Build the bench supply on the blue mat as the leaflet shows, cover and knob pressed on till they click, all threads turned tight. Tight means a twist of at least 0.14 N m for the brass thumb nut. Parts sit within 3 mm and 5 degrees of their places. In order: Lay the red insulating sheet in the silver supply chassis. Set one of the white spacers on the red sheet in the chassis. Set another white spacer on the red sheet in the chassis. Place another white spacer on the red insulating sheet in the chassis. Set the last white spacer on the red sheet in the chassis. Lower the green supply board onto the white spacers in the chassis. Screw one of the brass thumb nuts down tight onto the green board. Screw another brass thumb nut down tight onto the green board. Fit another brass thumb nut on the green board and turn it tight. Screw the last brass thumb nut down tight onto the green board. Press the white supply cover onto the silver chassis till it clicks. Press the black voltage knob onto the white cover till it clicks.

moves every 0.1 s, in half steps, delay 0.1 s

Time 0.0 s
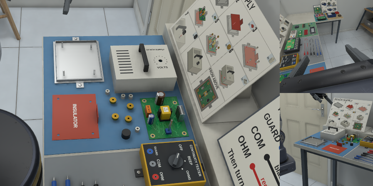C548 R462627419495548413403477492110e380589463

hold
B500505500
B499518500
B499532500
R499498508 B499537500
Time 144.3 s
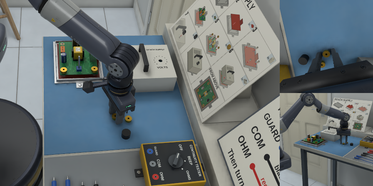C548 R511721418500600500451500587031e443621449

R498498499500500500469
hold
hold
hold
hold
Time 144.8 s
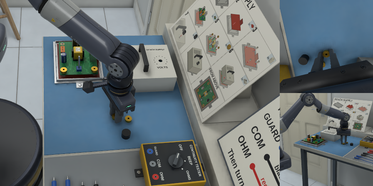C548 R511721418500600500451500587020e443621449

hold
R495478509500492500500
R490458520500478500500
R481446544500450500500
R473444567500424500500
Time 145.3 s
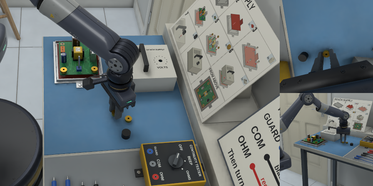C548 R510717420500600500444500583020e441618451

R467442582500410500500
R464446585500406500500
R464460591500402500500
R462476597500402500500
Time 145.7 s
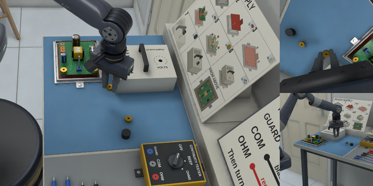C548 R504705436500600500406500534020e432607461

R460490600500402500500
R461496599500404500500
R461498599500404500500
R461500599500406500500
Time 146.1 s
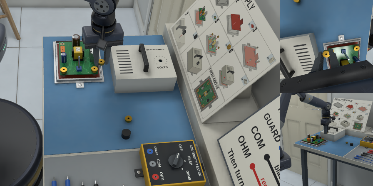C548 R495702461500600499411500454020e421599473

R459500598502406501500
R459502598502404501500
R465516587500414500500
R473532573500428500500
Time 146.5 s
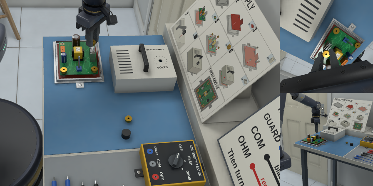C548 R487702479500600500456500410020e416596479

R481548544502456501500
R492552516
R500534500
hold
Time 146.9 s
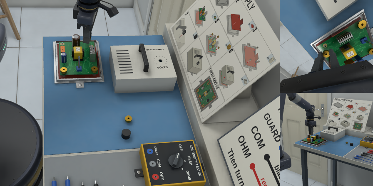C548 R483711490500600500489500401020e419598483

hold
hold
hold
R503500499
R505500498
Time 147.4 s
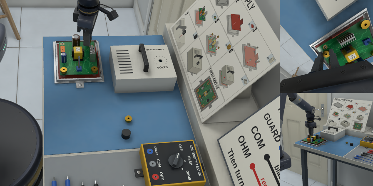C548 R483713490500600500488500401020e420598483

R508500496
R508500496
R507502498498500499500
R507502498
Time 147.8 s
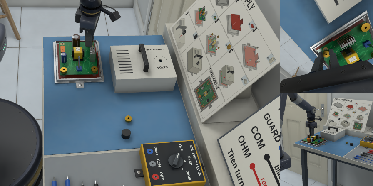C548 R485714489500600500488500401020e421599483

R504504500
R501508498
R498510499
R498508499
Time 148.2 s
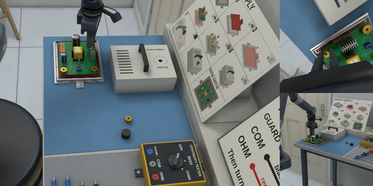C548 R486715489500600499488499401020e423600483

R498498499
hold
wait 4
R498498499500550500500
R498498499500600500500
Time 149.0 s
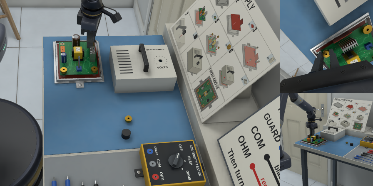C548 R486715489500600499484499401020e423600483

R498498499500618500500
R498498499500618500500
R500498500500620500500
R500498500500620500500
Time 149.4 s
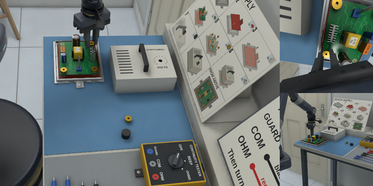C548 R486715490500600499414499450020e423600483

R498498499500618500500
R499498497500622500500
R499498497500618500500
R499498497500618500500
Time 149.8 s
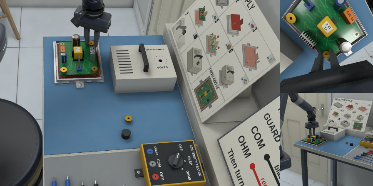C548 R487715490499600499406500535020e423600483

R499498497500622500500
R499498497500620500500
R499498497500620500500
R499498497500618500500
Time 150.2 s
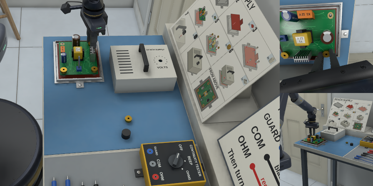C548 R487715489499600500470500595020e423600483

R499498497500620500500
R497498497500620500500
R497498497500620500500
R497498497500618500500
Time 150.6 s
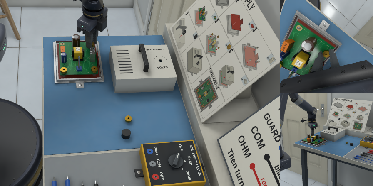C548 R487715489500600500556500583020e423600483

R496498499500620500500
R496498499500618500500
R496498499500618500500
R496498499500618500500
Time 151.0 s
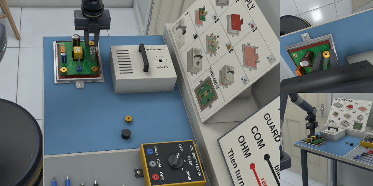C548 R487715489500600500600500508020e423600483

R496498499500620500500
R496498499500618500500
R498498499499620502500
R498498499499612502510
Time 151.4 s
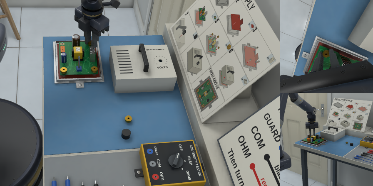C548 R486715489500600500569499428020e423600483

R498498499500570500507
R498498499501526498500
hold
R498498499500492500500
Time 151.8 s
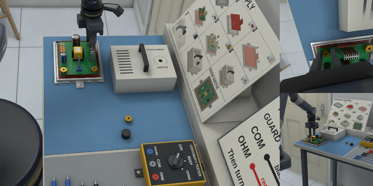C548 R486715489500600499532499405027e423600483

R498498499500450500500
R501498498500404500500
R501500498500382500500
R500500500500382500500
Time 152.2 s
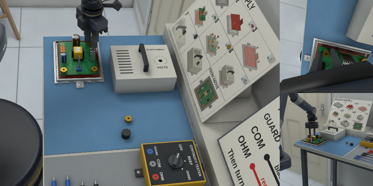C548 R486715489500600500573499431027e423600483

R498498499500382500500
R498498499500378500500
R498500499500382500500
R500500500500380500500
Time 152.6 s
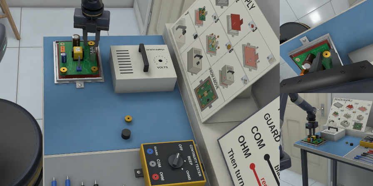C548 R486715489500600500599500514027e423600483

R498498499502382501500
R498498499502378501500
R498498499500378500500
R498500499500378500500
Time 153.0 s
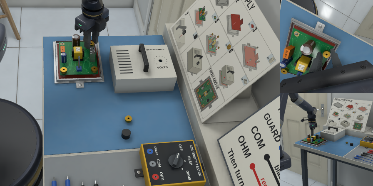C548 R486715489499600500541500591027e423600483

R498500499500380500500
R499500497500382500500
R501498498501380498500
R500498500501382498500
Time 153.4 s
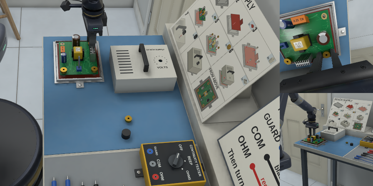C548 R486715489499600500465500594027e423600483

R498498499500380500500
R498498499500380500500
R498500499500382500500
R498500499500380500500
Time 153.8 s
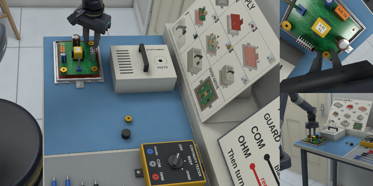C548 R487715489499600500405499531027e423600483

R498498499500378500500
R499498497500380500500
R499498497500380500500
R498500499500382500500
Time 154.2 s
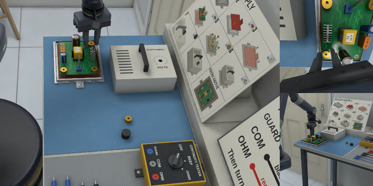C548 R486715489499600499417499445027e423600483

R498500499501380498500
R498498499503388499473
R499498497500430500500
hold
